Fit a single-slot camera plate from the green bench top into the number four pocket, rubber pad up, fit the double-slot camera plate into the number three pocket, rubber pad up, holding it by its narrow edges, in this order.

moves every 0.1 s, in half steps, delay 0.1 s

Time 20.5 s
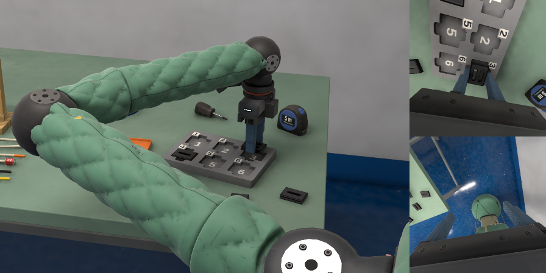C528 R626626518500600500595500469110e741591470 L532689588500600500541500591037e436634506

L502516499
L502512499
L501508497
L501506497
L501506497
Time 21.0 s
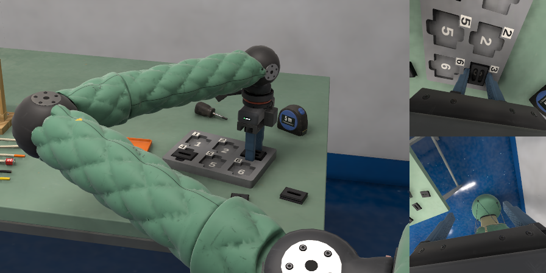C528 R626626518500600500595500469110e741591470 L532694588500600500541500591037e436635506

L502504499
L502504499
hold
hold
L501500497502500499510
L501496497503500501503
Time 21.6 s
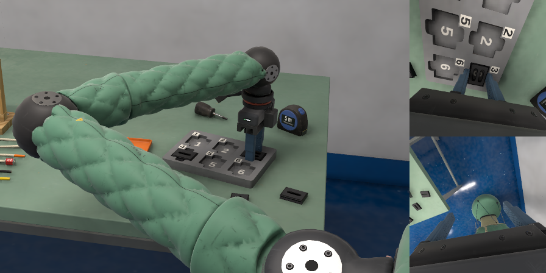C528 R626626518500600500595500469110e741591471 L532694588500600499541501591037e436635507

hold
hold
hold
hold
hold
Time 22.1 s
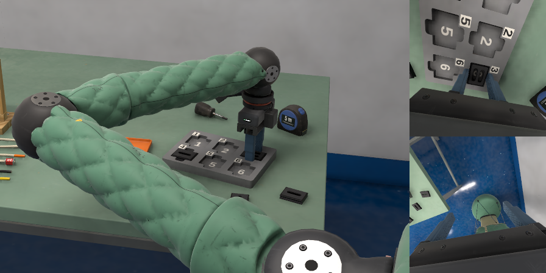C528 R626626518500600500595500469110e741591470 L532694588500600500541500591040e436636506

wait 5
L501486497
L499470496
L499446491
L496426483500500500540
L493414476e498480494
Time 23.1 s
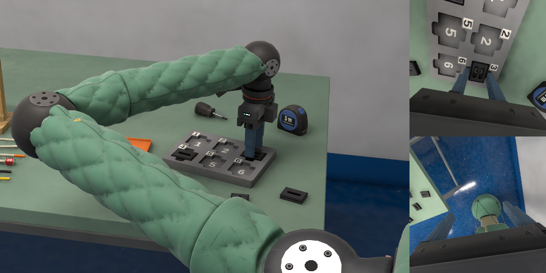C528 R626626518500600500595500469110e741591470 L532689588500600500541500591040e435635506

L490416468e496480491
L490422468e497484492
L493438471
L496456483
L499470491
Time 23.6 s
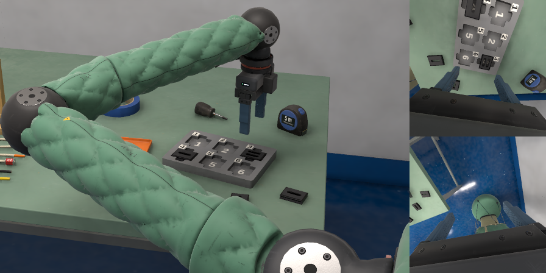C528 R626626518500600500595500469110e741591470 L529669581500600501541499591080e433631501

L501484494
hold
hold
hold
hold
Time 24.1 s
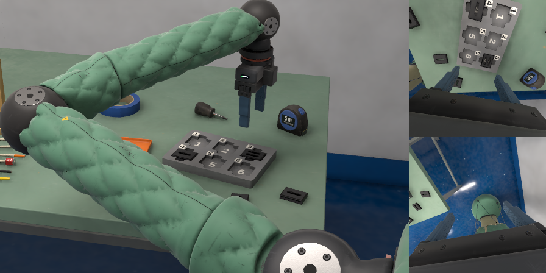C528 R626626518500600500595500469110e741591471 L529665580500600500541500591080e433630501

hold
hold
hold
hold
hold
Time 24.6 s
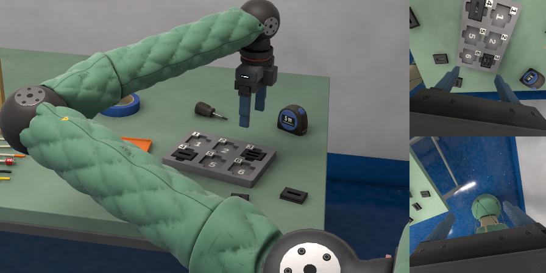C528 R626626518500600500595500469110e741591470 L529665580500600500541500591080e433630501

done
